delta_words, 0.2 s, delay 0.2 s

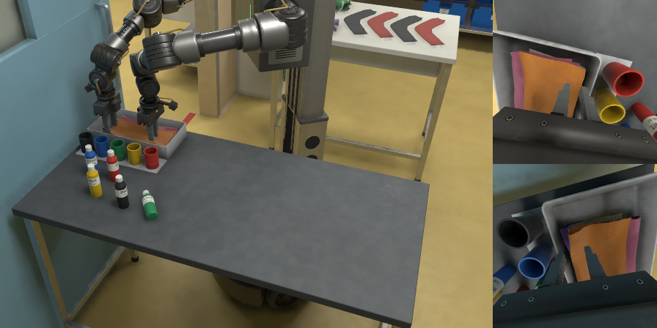R -486 1066 1624, -1 100 0, 34 0 94, 35. L -322 1066 1564, 0 100 0, -35 0 -94, 19. Base. Camera 1142, 1 61 80, 100 -1 0

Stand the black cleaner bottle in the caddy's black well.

R right 4 up 51 away 4 tipaway 0 open 12 L up 51 near 3 tipaway 0 open 27 B500500500
